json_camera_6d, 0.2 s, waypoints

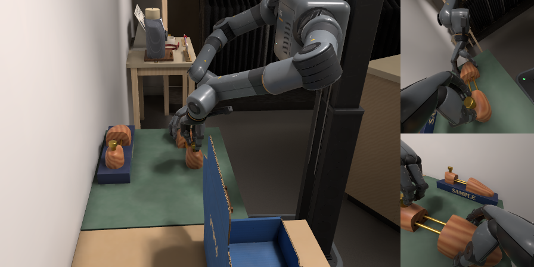R -51 4 1459, 6 100 5, -99 6 -16, 76, tips 17 1 124, 28 93 125, 6 94 125, -17 93 121. L -18 34 1283, -1 90 44, 34 42 -84, 30, tips 17 -23 123, 26 -70 125, 6 -70 124, -13 -40 67. Base. Camera 703, 2 -89 -46
{"right": {"position": [-0.051, 0.004, 1.459], "rotation": [0.162, 0.037, -0.986, -0.985, 0.064, -0.160], "gripper": 0.076, "thumb": [0.017, 0.001, 0.124], "index": [0.028, 0.093, 0.125], "middle": [0.006, 0.094, 0.125], "ring": [-0.017, 0.093, 0.121]}, "left": {"position": [-0.018, 0.034, 1.283], "rotation": [0.940, -0.141, 0.311, 0.341, 0.421, -0.840], "gripper": 0.030, "thumb": [0.017, -0.023, 0.123], "index": [0.026, -0.070, 0.125], "middle": [0.006, -0.070, 0.124], "ring": [-0.013, -0.040, 0.067]}, "base": [0.000, 0.000, 0.000]}

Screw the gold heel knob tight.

{"right": {"position": [-0.051, 0.005, 1.459], "rotation": [0.162, 0.037, -0.986, -0.985, 0.064, -0.160], "gripper": 0.061, "thumb": [0.020, 0.036, 0.121], "index": [0.030, 0.074, 0.125], "middle": [0.005, 0.083, 0.124], "ring": [-0.021, 0.089, 0.121]}, "left": {"position": [-0.018, 0.033, 1.285], "rotation": [0.804, -0.254, 0.537, 0.594, 0.373, -0.713], "gripper": 0.031, "thumb": [0.017, -0.023, 0.123], "index": [0.026, -0.070, 0.125], "middle": [0.006, -0.071, 0.124], "ring": [-0.013, -0.040, 0.067]}, "base": [0.000, 0.000, 0.000]}
